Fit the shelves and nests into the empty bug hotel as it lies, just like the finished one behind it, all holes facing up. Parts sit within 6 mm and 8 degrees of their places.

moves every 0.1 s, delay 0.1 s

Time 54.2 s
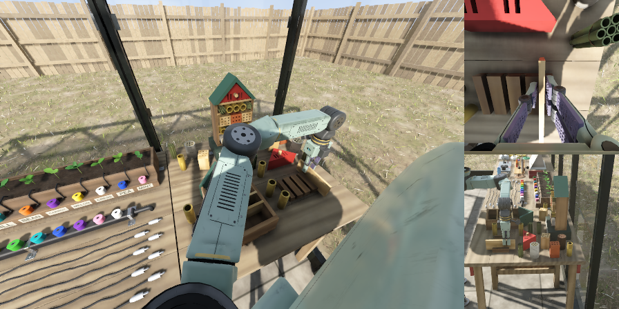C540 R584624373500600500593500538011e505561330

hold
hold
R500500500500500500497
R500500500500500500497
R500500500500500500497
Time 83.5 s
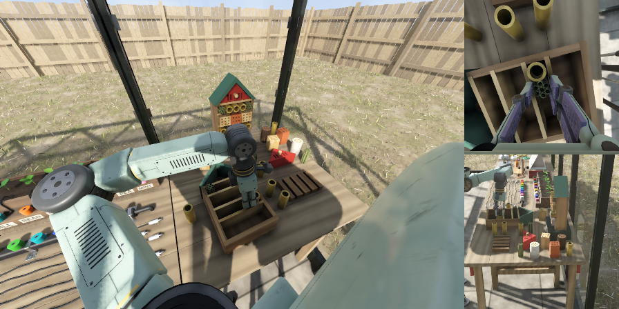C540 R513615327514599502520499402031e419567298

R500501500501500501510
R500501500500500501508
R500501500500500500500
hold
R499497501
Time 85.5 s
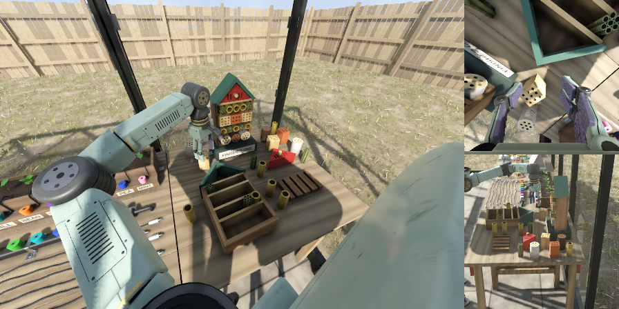C540 R469605380500600508443507418070e422563300

R462500547502519506500
R463500546502517506500
R465501544502514505500
R474507533502510504500
R485513520501506503500
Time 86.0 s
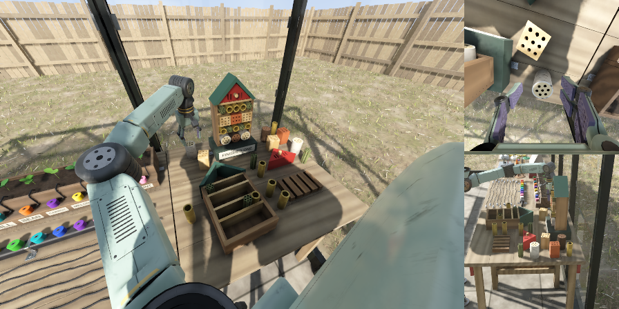C540 R448605405494599511418502442070e434563312

R493510509
R498504503
hold
hold
R501510501
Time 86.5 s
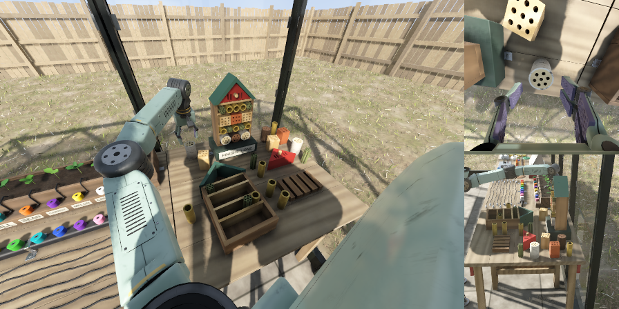C540 R444608410493599512415500447070e437564315

R501519501
R500522500
R500518500501501500479
R500512500
R500505500500500500500
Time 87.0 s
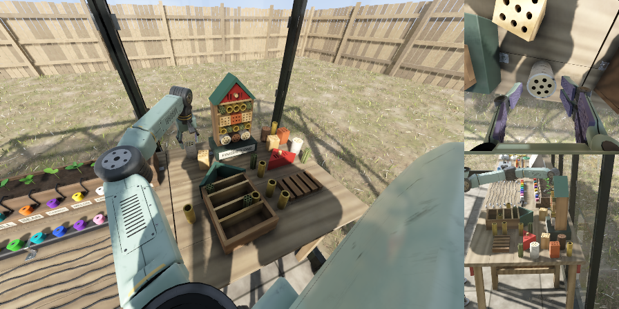C540 R444616410492599512415500447069e435568314

R500501500
hold
hold
hold
R500500500500500500493
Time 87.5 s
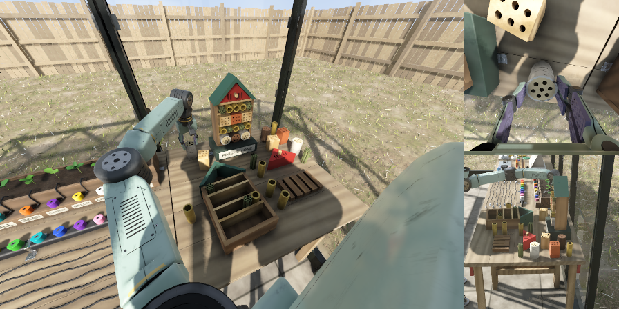C540 R444618410492599512415500447053e435569314

R500500500500500500504
hold
hold
R500486500
R501471500
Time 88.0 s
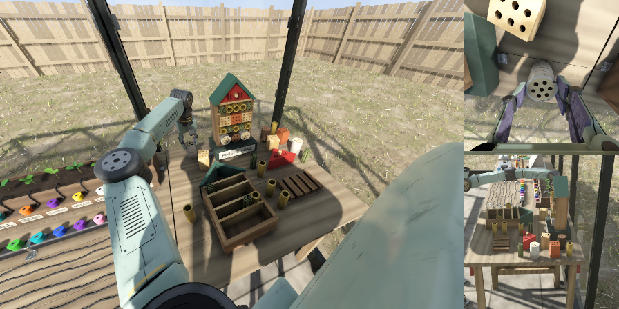C540 R444618410492599512415500447053e435569314

R501459499
R501456499
R504455495
R510458488500499500500
R520467476500496500500
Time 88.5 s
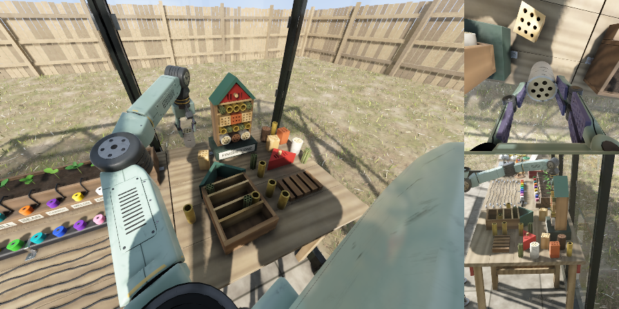C540 R446595408492599512415500447053e439559314

R531477464499493499500
R537489455499490499500e477495479
R541497450499489499500e479499482
R542501450499488499500
R542501450498487499500
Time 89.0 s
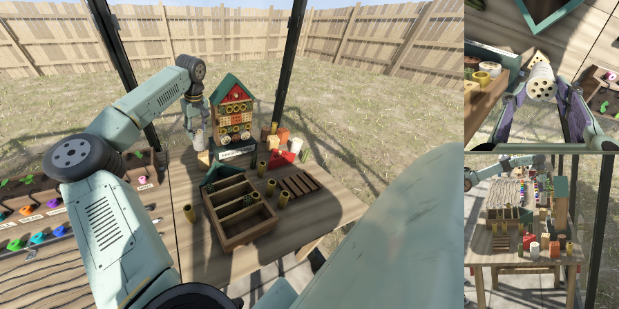C540 R462587389491599512423501436053e429553304

R542501450498486499500
R543501449499486499500
R542501450499486499500
R543500449499486499500
R543501449499486499500
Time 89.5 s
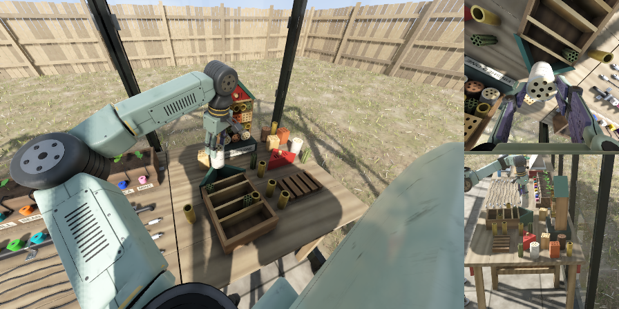C540 R487587360488599509444501417053e426549299

R544501449499486500500
R543500450499486500500
R543500450499487499500
R543500449499488499500e521487511
R542502452499489500500e524496519
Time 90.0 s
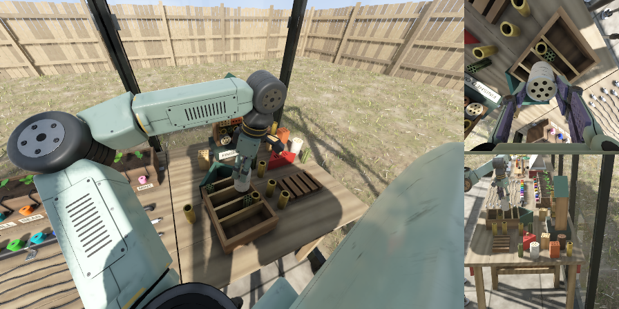C540 R510588332486599506466501406053e432539300

R534508462499492499500e521500517
R523515473499495499500e515501512
R512521485e508512514
R506523494e503522516
R502515499e501518510
